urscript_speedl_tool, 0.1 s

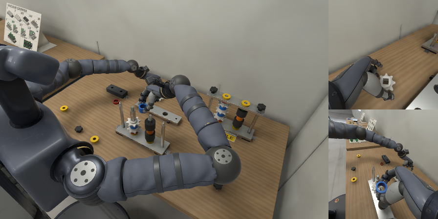R -60 598 650, -46 88 -15, -31 1 95, 31, tips 16 22 124, 23 68 126, 6 69 125, -11 43 56, -22 42 51. L -2 791 999, 33 88 -35, -72 0 -69, 60, tips 15 5 124, 15 -98 125, 6 -44 74, -10 -41 66, -21 -39 60. Camera 849, 3 69 73, 100 -4 0

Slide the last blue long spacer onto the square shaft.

speedl(in_tool([0.079, 0.159, 0.079, -0.26, 0.01, 0.40]), a=5) # right
rq_move(212) # right
set_thumb([0.000, 0.000, 0.000]) # right
set_index([0.000, 0.000, 0.000]) # right
set_middle([0.000, 0.000, 0.000]) # right
set_ring([0.000, 0.000, 0.000]) # right
set_little([0.000, 0.000, 0.000]) # right
speedl(in_tool([0.000, 0.000, 0.000, 0.00, 0.00, 0.00]), a=5) # left
rq_move(95) # left
set_thumb([0.000, 0.000, 0.000]) # left
set_index([0.000, 0.000, 0.000]) # left
set_middle([0.000, 0.000, 0.000]) # left
set_ring([0.000, 0.000, 0.000]) # left
set_little([0.000, 0.000, 0.000]) # left
